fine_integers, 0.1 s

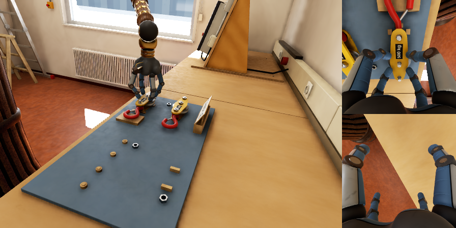R 353 -670 1252, 1 -1 -100, 17 -99 1, 195, tips 0 -110 179, 109 0 179, 0 109 179, -109 0 179. L 551 291 1028, 1 0 -100, -82 -57 0, 58, tips 0 39 179, 39 -4 178, 3 -39 179, -41 4 179. Base. Camera 771 -603 1416, -9 88 -47, 99 15 8
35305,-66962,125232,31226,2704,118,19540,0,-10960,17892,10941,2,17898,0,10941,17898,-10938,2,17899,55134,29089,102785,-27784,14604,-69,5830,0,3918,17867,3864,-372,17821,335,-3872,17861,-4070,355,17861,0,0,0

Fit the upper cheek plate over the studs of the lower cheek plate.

35301,-66949,125233,31225,2703,120,19540,0,-10955,17894,10935,2,17900,0,10935,17900,-10935,2,17900,55075,29095,102719,-27787,14615,-57,4347,0,3600,17633,3234,11,17523,32,-3172,17512,-3421,-44,17512,-11,6,-5
